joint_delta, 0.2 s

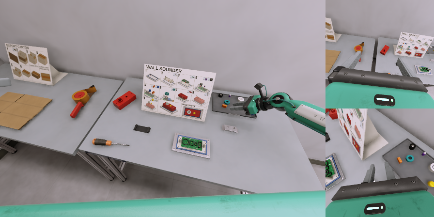R joints 43 74 -60 94 -68 37 -50, 617 -429 130, 51 53 -68, 72 -69 0, 30. L joints 10 55 45 133 -98 95 7, 442 455 474, 83 -25 -50, -30 -95 -2, 110. Torso joints 746. Base. Head -2 49. Camera 132 -4 684, 66 -3 -75, -4 -100 0

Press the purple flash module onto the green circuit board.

R537469456459411438633500 B500500500 E500500
